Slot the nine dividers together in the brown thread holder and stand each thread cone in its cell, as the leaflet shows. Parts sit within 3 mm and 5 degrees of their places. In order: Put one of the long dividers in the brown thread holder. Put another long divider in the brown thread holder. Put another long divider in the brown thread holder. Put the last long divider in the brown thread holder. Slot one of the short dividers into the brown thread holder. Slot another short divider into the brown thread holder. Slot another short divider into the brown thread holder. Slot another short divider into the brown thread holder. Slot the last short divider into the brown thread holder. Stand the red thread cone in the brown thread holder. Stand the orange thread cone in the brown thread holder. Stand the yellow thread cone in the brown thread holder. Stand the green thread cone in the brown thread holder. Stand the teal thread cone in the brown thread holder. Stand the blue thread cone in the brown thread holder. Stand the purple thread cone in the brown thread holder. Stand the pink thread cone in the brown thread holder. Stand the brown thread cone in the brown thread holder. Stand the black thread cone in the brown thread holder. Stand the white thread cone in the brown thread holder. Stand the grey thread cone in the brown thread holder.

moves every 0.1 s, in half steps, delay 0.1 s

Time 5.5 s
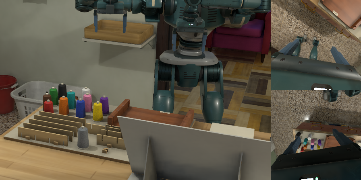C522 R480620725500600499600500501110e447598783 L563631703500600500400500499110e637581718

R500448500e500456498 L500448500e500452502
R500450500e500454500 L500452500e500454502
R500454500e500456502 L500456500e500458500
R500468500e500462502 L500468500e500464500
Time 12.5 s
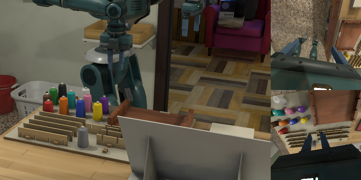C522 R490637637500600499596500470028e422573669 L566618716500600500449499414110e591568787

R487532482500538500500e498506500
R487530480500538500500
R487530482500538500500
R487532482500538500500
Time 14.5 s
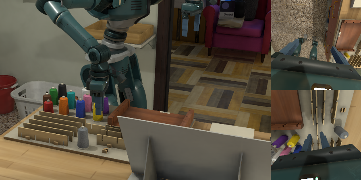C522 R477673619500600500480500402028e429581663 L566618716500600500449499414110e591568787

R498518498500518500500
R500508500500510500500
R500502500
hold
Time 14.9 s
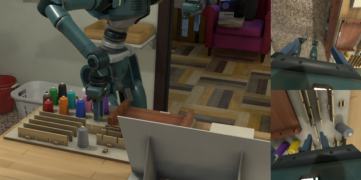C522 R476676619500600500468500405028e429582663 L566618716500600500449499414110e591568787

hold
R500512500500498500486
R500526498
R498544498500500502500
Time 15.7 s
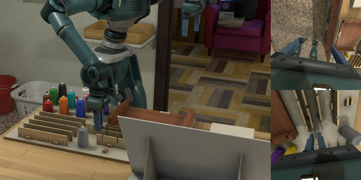C522 R476688618499600500468499405014e433588660 L566618716500600500449499414110e591568787

hold
hold
R500500498500500500486
hold
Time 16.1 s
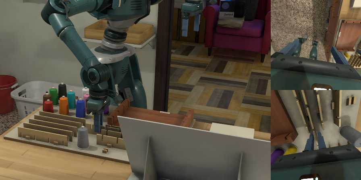C522 R476688618499600499469499405009e433589660 L566618716500600500449499414110e591568787

hold
R500498500
hold
hold
R500500500
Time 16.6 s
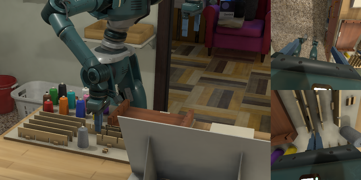C522 R476688618499600500469499405003e433588660 L566618716500600500449500414110e591568787

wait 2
R500482500
R500460500
R503428505
R510410514498500498500
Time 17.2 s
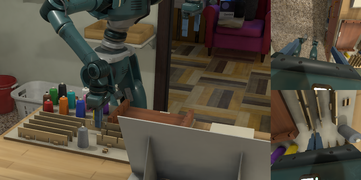C522 R476680619499600499468499405003e431584662 L566618716500600500449500414110e591568787

R532432540
R553470568
R565492582
R568500587500500498500
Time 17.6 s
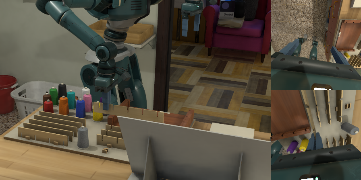C522 R487670631500600498468498405003e428580663 L566618716500600500449500414110e591568787

R570502591501500496500
R568500589
R566504586500500498500
R564508580
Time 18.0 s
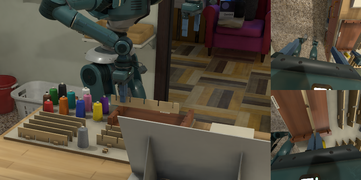C522 R502671650502600498468499405003e432586661 L566618716500600500449500414110e591568787

R545516556500498498500
R525518531
R510514514
hold
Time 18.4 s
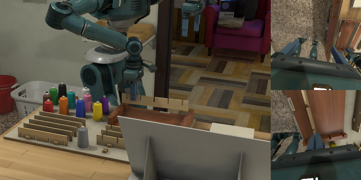C522 R509674659503600498469499405003e437592659 L566618716500600500449500414110e591568787

hold
hold
R500508498500502498500
R502516498
R502520500
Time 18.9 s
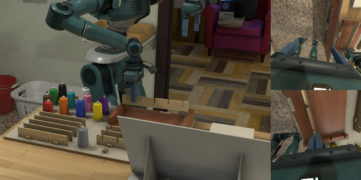C522 R509676658504600498468500405003e437593659 L566618716500600500449499414110e591568787

R500518500
R496512501
R494506501500500502500
R498504502499500504500
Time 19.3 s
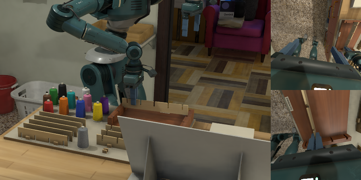C522 R508678659503600498468499405003e438594658 L566618716500600500449499414110e591568787

R500508500501500504500
R500518500503500505500
R502526500501500504500
R502528500e511510496
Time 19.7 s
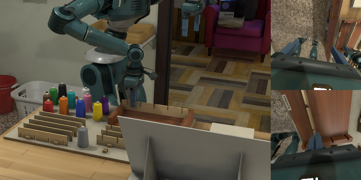C522 R508682659500600499468499405003e440597658 L566618716500600500449500414110e591568787

R500522500
R500510500
R500504500
hold
hold
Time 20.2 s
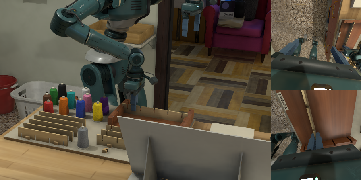C522 R509685659500600499468499405003e441598657 L566618716500600500449499414110e591568787

R500504500500500500510
hold
hold
hold
R500488500
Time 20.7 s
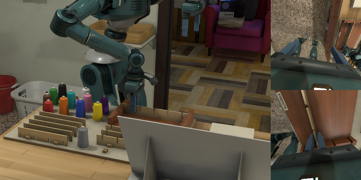C522 R509685659500600499468499405013e441598657 L566618716500600500449500414110e591568787

R500472500
R499446496
R499418492
R499424467500500500515
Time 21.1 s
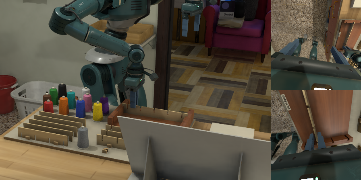C522 R508677658500600499468499405013e438593658 L566618716500600500449500414110e591568787

R500460429
R501488401
R500498391
R500502392
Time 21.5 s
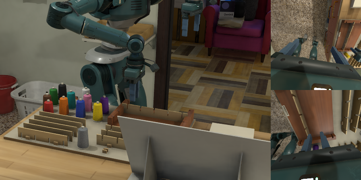C522 R508668642500600499468499405028e439592658 L566618716500600500449500414110e591568787

R500502392
R499510396
R500522407
R500532431
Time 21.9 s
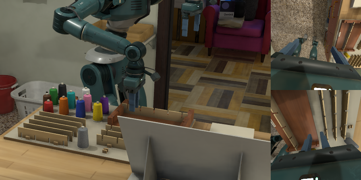C522 R508670619500600500468500405028e446598656 L566618716500600500449499414110e591568787

R500534464
R500526486
R501512496
hold
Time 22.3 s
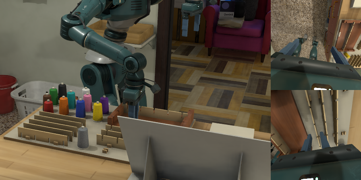C522 R508676612499600499468499405028e450602655 L566618716500600500449499414110e591568787

hold
R500514500500500500486
R500528500
R500544502
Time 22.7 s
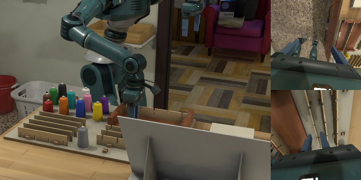C522 R508678612499600499468499405022e450603655 L566618716500600500449499414110e591568787

R502552500
R500546500
R500530500
R500514500
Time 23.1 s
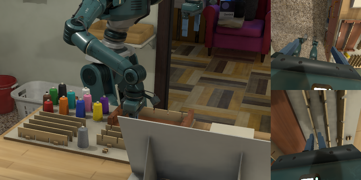C522 R508687612499600499468499405014e453607656 L566618716500600500449500414110e591568787

hold
hold
R500498500500500500486
hold
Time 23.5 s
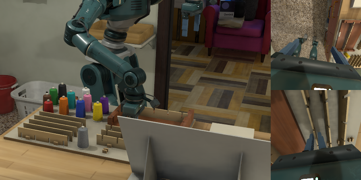C522 R508688612499600499468499405014e453607656 L566618716500600500449499414110e591568787

R500500500
hold
hold
hold
R500482500
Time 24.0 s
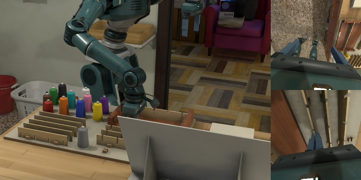C522 R508688612499600499468499405003e453607656 L566618716500600500449499414110e591568787

R501462504
R505434517500500498500
R514420539
R521432566498500498500
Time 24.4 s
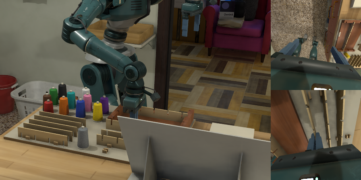C522 R509678615500600499468499405003e448601656 L566618716500600500449500414110e591568787

R529458590499500496500
R532482599
R529500594500500498500
R521514568
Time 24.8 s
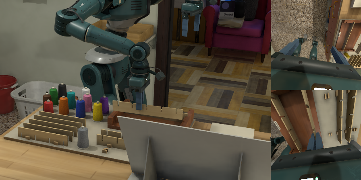C522 R515670633503600497468498405003e444598656 L566618716500600500449500414110e591568787

R512520539500500498500
R506516515
hold
hold
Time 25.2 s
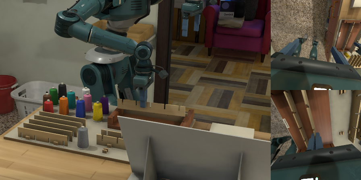C522 R518673641504600497468499405003e445599656 L566618716500600500449500414110e591568787

hold
R500506500
R500514500
R500518500
R500516498e502498498
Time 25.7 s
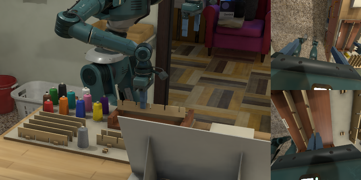C522 R518675641503600497468499405003e445600656 L566618716500600500449500414110e591568787

R498512500
R496506499502500500500
R496506501501500504500
R500510500501500506500
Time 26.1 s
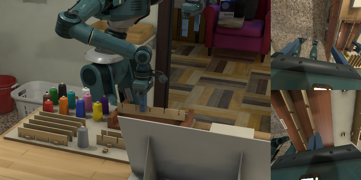C522 R517678641503600498468499405003e446600656 L566618716500600500449499414110e591568787

R502520500
R502528500502500502500
R500528500
R500524500
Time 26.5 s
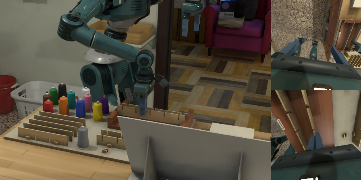C522 R517682641500600499468499405003e448603656 L566618716500600500449500414110e591568787

hold
R500504500
R500502500
hold
R500502500500500500510
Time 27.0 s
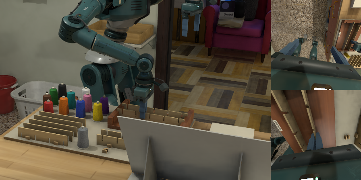C522 R517684641500600499468499405003e449603656 L566618716500600500449499414110e591568787

hold
hold
hold
R500496500
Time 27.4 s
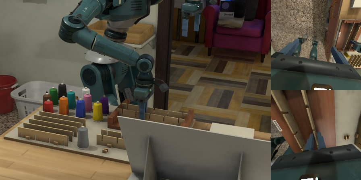C522 R517685641500600499468499405013e449603656 L566618716500600500449500414110e591568787

R500484500
R500466500
R500438498
R498422489500500500515
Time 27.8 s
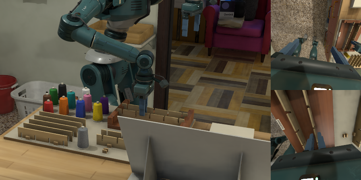C522 R517677641500600499468499405013e447600656 L566618716500600500449500414110e591568787

R487440459
R478470427
R471490410
R469498406
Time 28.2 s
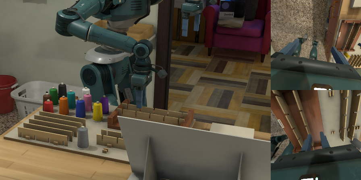C522 R513668627500600499468499405028e445597656 L566618716500600500449499414110e591568787

R470500404
R471504406
R474518416
R479532434
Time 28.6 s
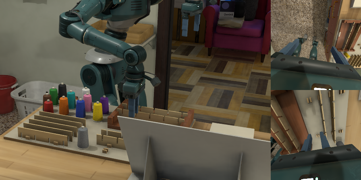C522 R506670608500600500468500405028e450600655 L566618716500600500449499414110e591568787

R489534460
R495530481
R499518494
R500506500
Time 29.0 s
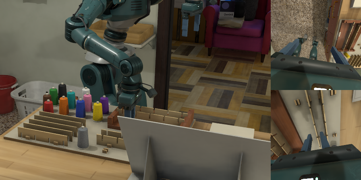C522 R504676602500600500468499405028e454603655 L566618716500600500449499414110e591568787

hold
hold
R500512500500500500486
R500526500
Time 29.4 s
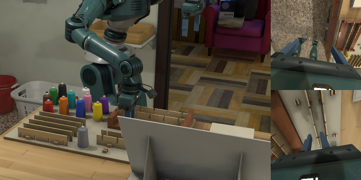C522 R504677602499600499468499405028e454604655 L566618716500600500449499414110e591568787

R500544500
R500554500
R500546500
R500528500
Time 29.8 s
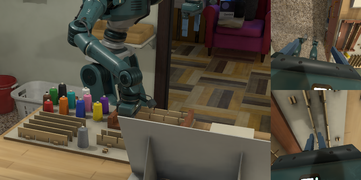C522 R504687602499600499468499405014e457608655 L566618716500600500449500414110e591568787

R500512500
R500504500
hold
R500500500500500500486
hold
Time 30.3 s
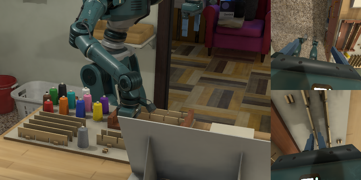C522 R504688602499600499468499405014e458609655 L566618716500600500449500414110e591568787

hold
hold
hold
hold
R500484500
